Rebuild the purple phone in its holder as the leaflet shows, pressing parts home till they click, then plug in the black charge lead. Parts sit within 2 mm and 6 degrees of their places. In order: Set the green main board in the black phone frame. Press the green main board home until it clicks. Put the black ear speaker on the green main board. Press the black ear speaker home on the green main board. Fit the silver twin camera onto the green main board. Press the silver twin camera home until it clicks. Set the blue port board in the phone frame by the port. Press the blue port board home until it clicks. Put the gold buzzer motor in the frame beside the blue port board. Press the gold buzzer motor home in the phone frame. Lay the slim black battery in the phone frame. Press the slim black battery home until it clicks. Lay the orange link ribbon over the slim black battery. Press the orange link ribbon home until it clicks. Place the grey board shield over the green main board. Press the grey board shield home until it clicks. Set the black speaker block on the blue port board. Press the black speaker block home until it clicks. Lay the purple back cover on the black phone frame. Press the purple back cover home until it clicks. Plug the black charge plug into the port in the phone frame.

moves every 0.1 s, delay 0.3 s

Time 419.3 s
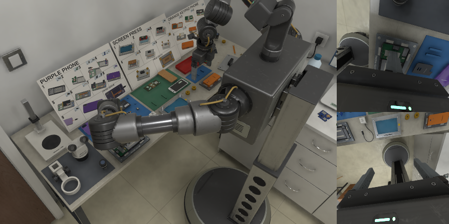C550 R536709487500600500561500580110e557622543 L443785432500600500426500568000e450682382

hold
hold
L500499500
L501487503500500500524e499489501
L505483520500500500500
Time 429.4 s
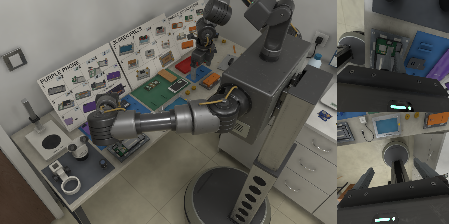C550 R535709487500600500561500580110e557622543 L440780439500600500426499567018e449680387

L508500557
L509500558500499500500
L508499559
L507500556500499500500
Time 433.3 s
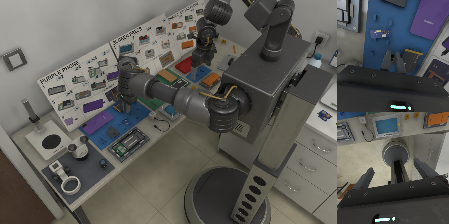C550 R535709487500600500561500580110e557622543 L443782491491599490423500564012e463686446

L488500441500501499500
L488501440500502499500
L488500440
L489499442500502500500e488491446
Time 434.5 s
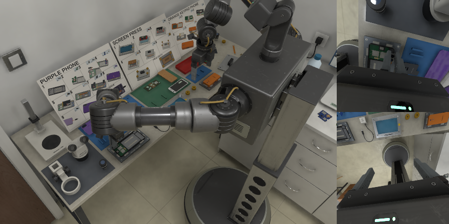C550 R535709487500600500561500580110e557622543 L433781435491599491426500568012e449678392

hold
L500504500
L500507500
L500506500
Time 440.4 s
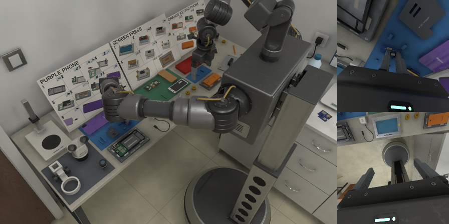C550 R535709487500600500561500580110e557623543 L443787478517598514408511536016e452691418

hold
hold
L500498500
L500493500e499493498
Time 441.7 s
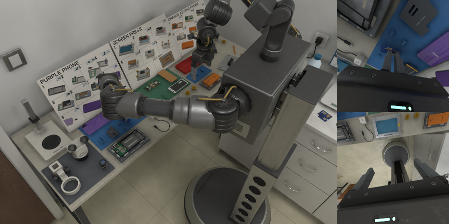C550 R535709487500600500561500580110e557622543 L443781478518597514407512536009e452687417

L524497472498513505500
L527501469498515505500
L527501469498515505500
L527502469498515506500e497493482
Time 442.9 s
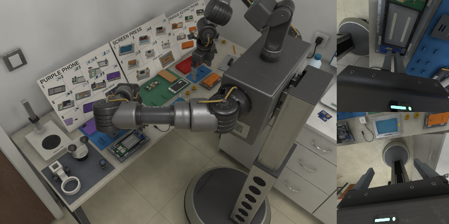C550 R535709487500600500561500580110e557623543 L463782456506600505427501568009e449684400

hold
L500504501500500501500
L501507501
L501506500
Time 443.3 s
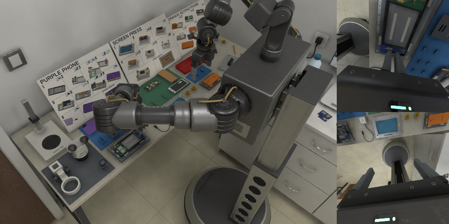C550 R536709487500600500561500580110e557623543 L463782456506600505426501568009e449684400

L500502500501500500510
L500500500501500500506
L500500500
hold
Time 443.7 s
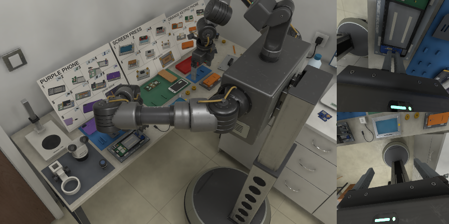C550 R535709487500600500561500580110e557623543 L464784456505600505426500568009e449685401

hold
L500497500
L500495500
L500495500
hold
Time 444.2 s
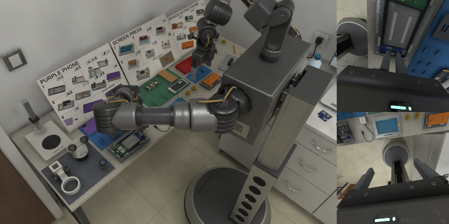C550 R535709487500600500561500580110e557623543 L463784456505600506426500568015e449685400

hold
hold
L498502497497500503485
L496503495495500505500
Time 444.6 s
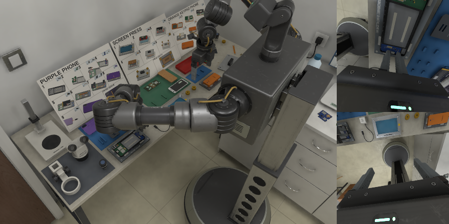C550 R535709487500600500561500580110e557623543 L463783456505600506426500568015e449684400

L496505496495501504500
L497506498497500502500
L499507499
L500507499
L500510499
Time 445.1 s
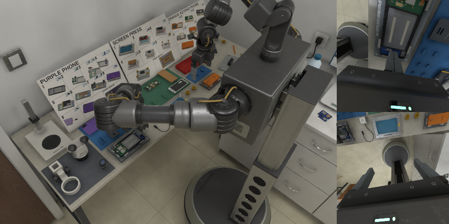C550 R535709487500600500561500580110e557623543 L462784455501600502427500568000e449684403

L500512499
hold
hold
hold
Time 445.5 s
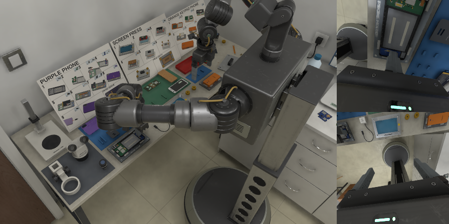C550 R536709487500600500561500580110e557623543 L462785455500600500427500568000e449685404

R498505515500509500460 L499499499
R499510531500518500460 L499485498
R501516547500527500460e519512536 L498467495e498475491
R505518555500531500460e527506536 L499452492e498465486
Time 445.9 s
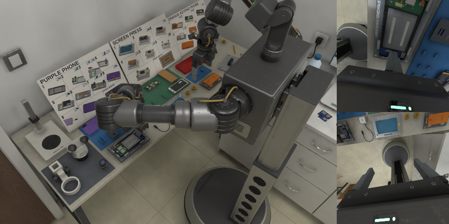C550 R536709487500600500561500579110e557623543 L462785455500600500427500568000e449685404

R508519557500534500460e530507537 L500446488
R509519557500535500460e531513538 L499446485e501459481
R509520556500536500460 L497447484e503455480
R510521556501536500472 L496449485e506454481
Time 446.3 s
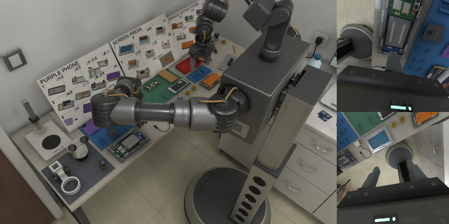C550 R536716506500600500586500551069e564626555 L461772452500600500427500568000e449677400

R513521557501536500500 L496448486e509453481
R516521556501537500500e537516528 L497447486e511457480
R518520553500536500500e538511523 L498447486e514457480
R519520552501537500500e538513522 L498448485e515461480
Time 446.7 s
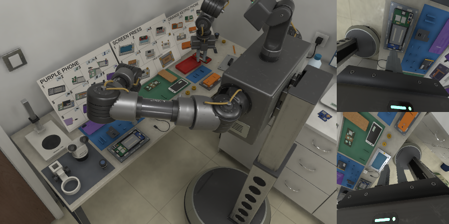C550 R539724528500600500600500503019e576633570 L460751446500600501427500568000e450660392

R521521552501537500500e539518522 L497451486e515464481
R523522551501537500500e540521521 L498459488e516468484
R526522551501538500500e541522518 L499475494e511478492
R529522550501538500500e541522515 L500490498
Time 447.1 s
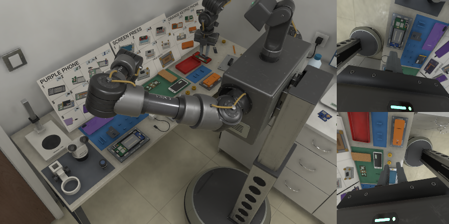C550 R546732550500600500589499454019e591639581 L460730441500600501426499568000e455643384

R530522548501538500500e542521513
R531522546500537500500e542521510
R534522544500538500500e541521507
R536521543501537500500
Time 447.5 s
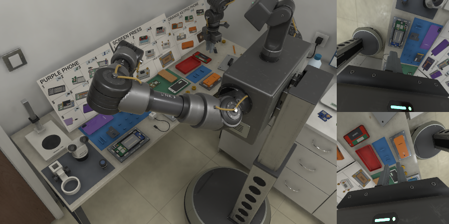C550 R554740568500600500559500419019e607648589 L459721438500600500427500568000e460635379

R538521542501537500500
R540521540501536500500
R541521539501536500500
R543521537501537500500
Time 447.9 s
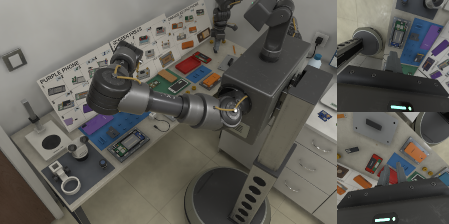C550 R569750589500600499504499400019e623657593 L459721438500600500426500568000e460635379

R544520535501536500500
R546520534500536500500
R547520532500535500500
R548520531500535500500
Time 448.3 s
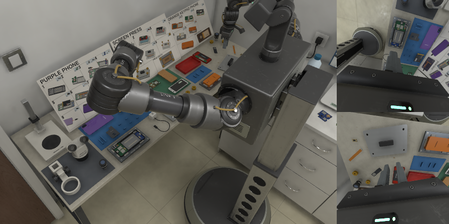C550 R585759605500600500454500411019e638665593 L459721438500600500426500568000e460635379

R548520529501534499500
R546520527501532499500
R535522520501524500500
R521522512501514500500
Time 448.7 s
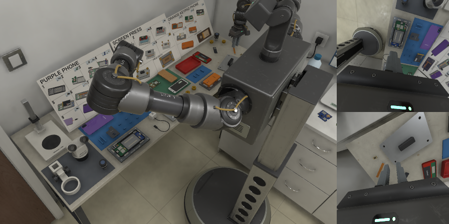C550 R604767618500600499418499443019e650671591 L459721438500600500426500568000e460635379

R509515505
hold
hold
hold
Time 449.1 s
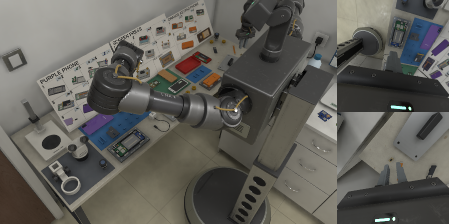C550 R616775626500600500405500470019e655676589 L459721438500600500426500568000e460635379

hold
R500492499500505500500
R499484499500511500500
R499485498500522500500
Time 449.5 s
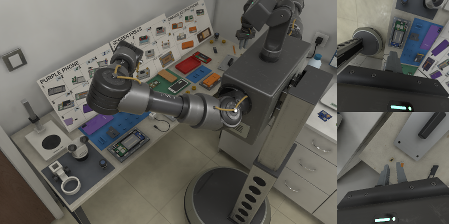C550 R616776626500600500405500470019e655676589 L459721438500600500426500568000e460635379

R499492498500531500500
R499498498500536500500
R499500498500538500500
R499501498500538500500
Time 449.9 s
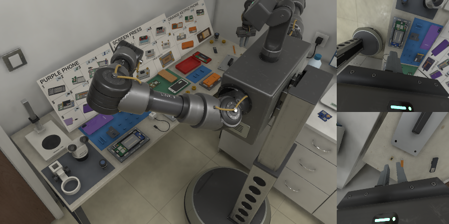C550 R616771625500600500400500490019e657675588 L459721438500600500427500568000e460635379

R499503498500536500500
R499510498500529500500
R500518498500520500500
R500525499500510500500
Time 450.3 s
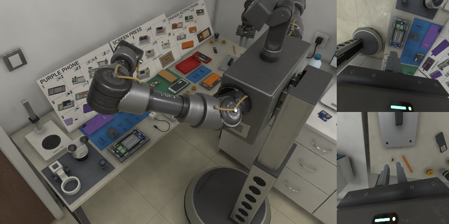C550 R616771625500600500409500541019e657676588 L459721438500600500426500568000e460635379

R500527500
R500519500
R500507500
hold
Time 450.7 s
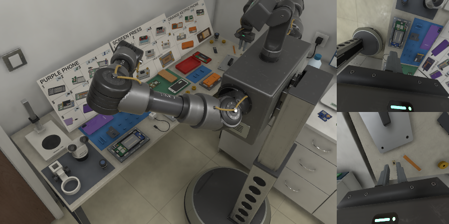C550 R616779624500600500422500562019e656679589 L459721438500600500426500568000e460635379

hold
hold
R502506504500501500500
R505512507
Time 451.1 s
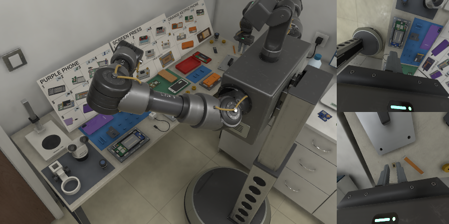C550 R616782624500600500422500562019e654680589 L459721438500600500426500568000e460635379

R506516506
R504515504e492502503
R502512502e493501502
R500507501
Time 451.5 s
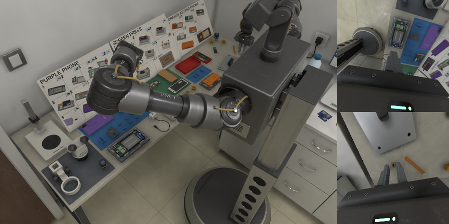C550 R617785626500600500422500563019e653681590 L459721438500600500426500568000e460635379

R500504500
hold
hold
R500501500500500500481
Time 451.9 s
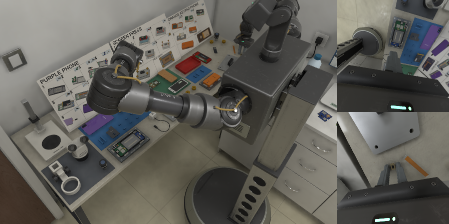C550 R617790627500600500422500563019e650682590 L459721438500600500426500568000e460635379

hold
hold
hold
R501500500
R501496500
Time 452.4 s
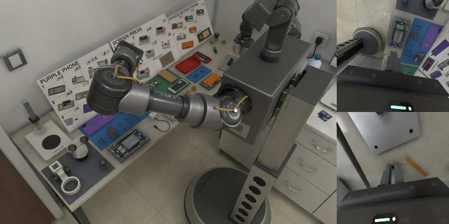C550 R617790627500600500422500563010e650682590 L459721438500600500426500568000e460635379

R501490500
R499485500
R499484499
R500490499
hold
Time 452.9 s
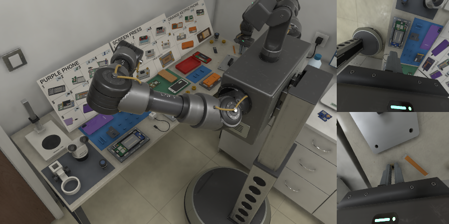C550 R617788627500600500422500563010e651682590 L459721438500600500426500568000e460635379

hold
R500500500
hold
R500491500
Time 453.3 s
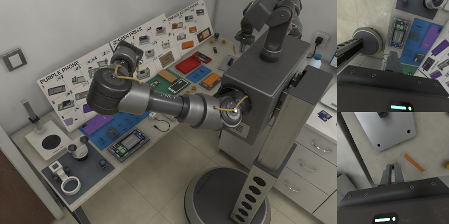C550 R617784627500600500422500563010e653680590 L459721438500600500426500568000e460635379

R500477500
R491469494
R478471483
R464481472
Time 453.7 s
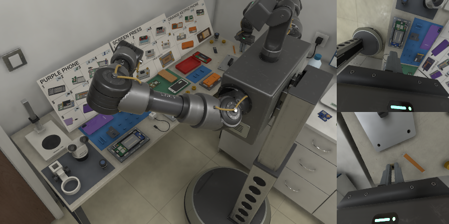C550 R617783627500600500422500563010e653680590 L459721438500600500426500568000e460635379

R455491466
R452498464
R452500464e472497510
R452500463e466496509
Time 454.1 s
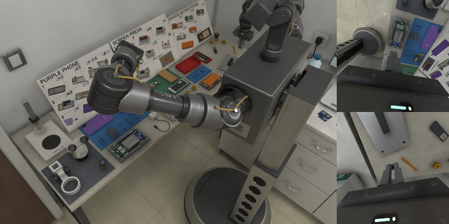C550 R610772621500600501422500563010e655677589 L459721438500600500426500568000e460635379

R452499463e463498509
R452500462e460500508
R451500463e456501507
R451500463e452499505
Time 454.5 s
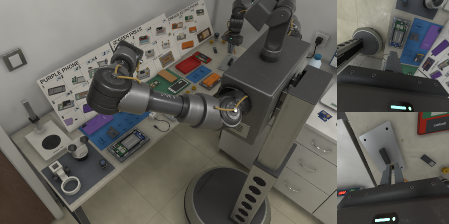C550 R591772606500600501422500563010e644676592 L459721438500600500426500568000e460635379

R451500463
R456500466
R464500472
R476500481
